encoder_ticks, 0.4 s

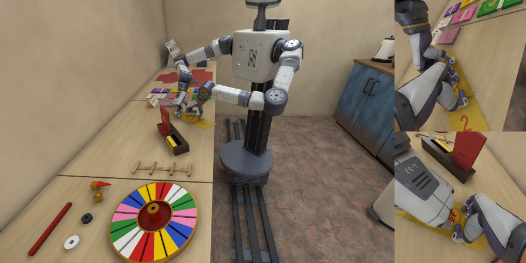R joints 60 50 -76 113 48 -61 66, 523 -132 10, -13 23 -97, 99 11 -11, 23, tips 17 21 106, 16 75 110, 6 43 75, -10 40 66, -21 39 60. L joints 61 21 -75 93 73 -62 -19, 486 -60 3, 0 4 -100, -10 99 4, 11, tips 17 -28 106, 18 -65 105, 6 -44 74, -10 -40 66, -21 -39 60. Torso joints 615. Base. Camera 1094 689 525, -53 -65 -54, -76 65 -4
2729,2613,1181,3329,2595,1349,2794,23,17,21,106,16,75,110,6,43,75,-10,40,66,-21,39,60,2738,2281,1199,3112,2880,1341,1836,11,17,-28,106,18,-65,105,6,-44,74,-10,-40,66,-21,-39,60,615,0,0,2048

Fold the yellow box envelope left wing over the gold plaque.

2666,2637,1203,3391,2364,1407,2893,23,17,21,106,16,74,109,6,43,75,-10,40,66,-21,39,59,2731,2280,1191,3102,2876,1341,1830,6,18,-34,104,18,-63,106,6,-44,71,-10,-40,63,-21,-39,57,614,0,0,2048
